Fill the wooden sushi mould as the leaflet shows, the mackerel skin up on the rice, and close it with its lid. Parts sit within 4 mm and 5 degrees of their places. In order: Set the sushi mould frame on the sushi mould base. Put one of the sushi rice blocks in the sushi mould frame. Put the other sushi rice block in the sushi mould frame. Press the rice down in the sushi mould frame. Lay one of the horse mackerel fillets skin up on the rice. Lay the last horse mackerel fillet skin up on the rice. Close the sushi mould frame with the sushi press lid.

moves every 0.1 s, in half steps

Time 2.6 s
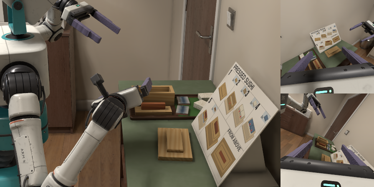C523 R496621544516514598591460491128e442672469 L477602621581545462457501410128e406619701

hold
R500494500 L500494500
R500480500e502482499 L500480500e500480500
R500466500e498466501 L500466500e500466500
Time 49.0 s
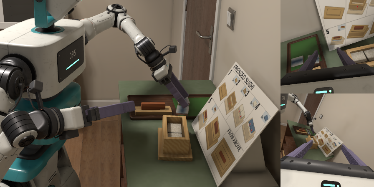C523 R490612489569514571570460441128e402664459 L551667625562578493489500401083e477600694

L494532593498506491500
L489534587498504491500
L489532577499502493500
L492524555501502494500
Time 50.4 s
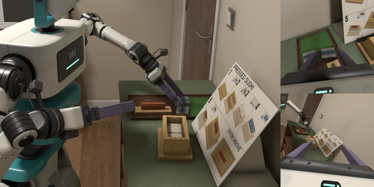C523 R489612489569514571570460441128e402664459 L549676647567573490485500401083e448611702

L519536495
L512538499
L504534499
L502526499
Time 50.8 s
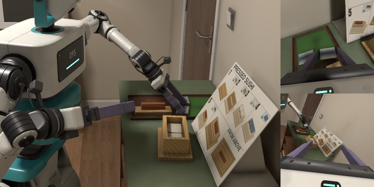C523 R490613489569514571570460441128e402664459 L552684646567573490485500401083e456608701

L500514500
hold
L498504501500498500500
L498504501500498500480
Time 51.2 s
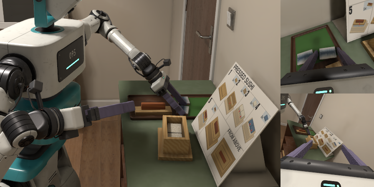C523 R490613489569514571570460441128e402664459 L552686646568573490485500401082e456608701

hold
hold
hold
hold
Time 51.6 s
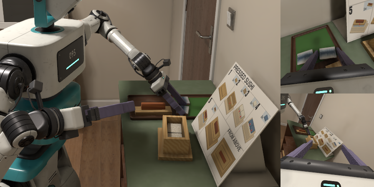C523 R489613489569514571570460441128e402664459 L552686646568573490485500401068e456608701

hold
hold
hold
L500488500
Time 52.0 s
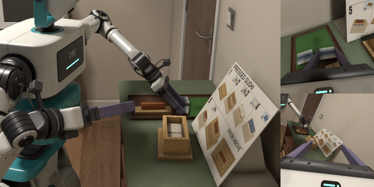C523 R489613489569514571570460441128e402664459 L552686646568573490485500401063e456608701

L501468494
L505448468496500501500
L509442440494498502500
L511444420494496502500
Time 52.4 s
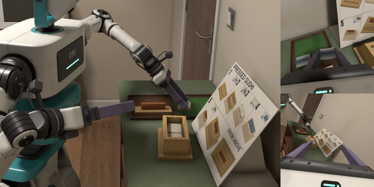C523 R490612489569514571570460441128e402664459 L553674637567573489487497401063e459607700

L511450410491496502500
L508458405490496500500
L502464402490496500500
L494470401490496500500
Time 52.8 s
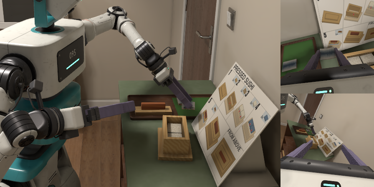C523 R490613489569514571570460441128e402664459 L554665615567573486490490401063e478602694

L486476400488496501500
L478484400487496500500e580478440
L473490400487496500500
L468492401490496500500
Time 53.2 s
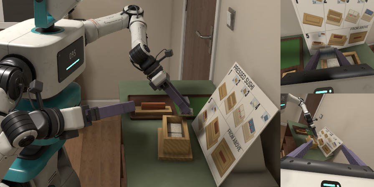C523 R490613489569514571570460441128e402664459 L549662593567572482494481402063e496598681

L464496404490494500500
L463500410488496501500e564496413
L463504420490496500500e554498420
L473504442493498501500
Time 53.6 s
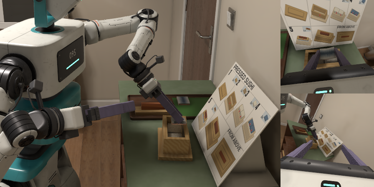C523 R490612489569514571570460441128e402663459 L542662576568571479497474403063e511597662

L483502465496500501500
L492500483
L495502494
L498500497500500500500
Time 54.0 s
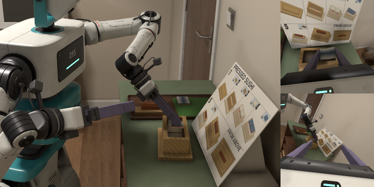C523 R490613489569514571570460441128e402664459 L539663571567571478498473404063e513598656

hold
hold
hold
hold
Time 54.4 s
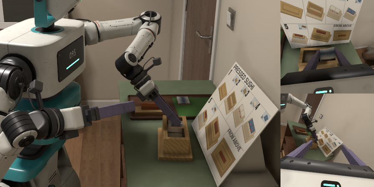C523 R490613489569514571570460441128e402664459 L539663571567571478498473404063e513598656

L500518500
L500534500
L500538500
L500534500500498500513e505516494
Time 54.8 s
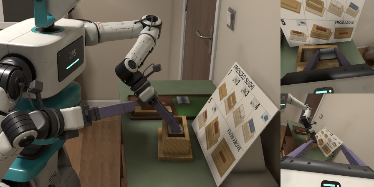C523 R490613489569514571570460441128e402664459 L539669571568571478498473404063e514602655

L500520500
hold
L500500500
hold
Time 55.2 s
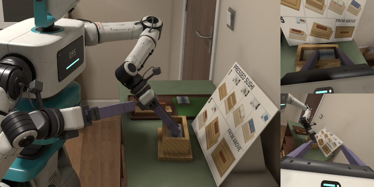C523 R490613489569514571570460441128e402663459 L539671571568571479499473404076e514603654

hold
hold
hold
L500488500
L500476500502500499460
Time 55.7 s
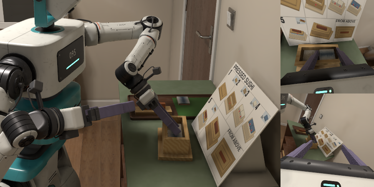C523 R490613489569514571570460441128e402664459 L539671571568571479499473404076e514602654

L500482500510500500460
L499494498520500500460
L499504498526498500465
L500510500527498499500e517488441
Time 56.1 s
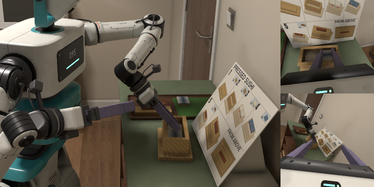C523 R490613489569514571570460441128e402664459 L539668571568572488499485401036e517599647

L500512500524498499500e514486443
L500510500520498500500e510492454
L500514500511500501500
L500518500
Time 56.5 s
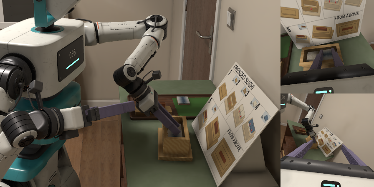C523 R490613489569514571570460441128e402663459 L539671571568573500500500400035e519598637

L500516500
L500512500
L502506496
L502504493500502500500
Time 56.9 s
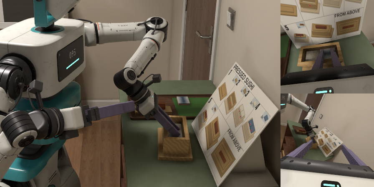C523 R490613489569514571570460441128e402663459 L539673570568573499499500400027e519600637

L504502492500504500500
L504502492
hold
hold
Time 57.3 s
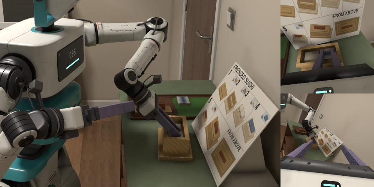C523 R490613489569514571570460441128e402663459 L540673569568573499498500400027e519600636

L500502500
L498500501
L498496501
L500490500
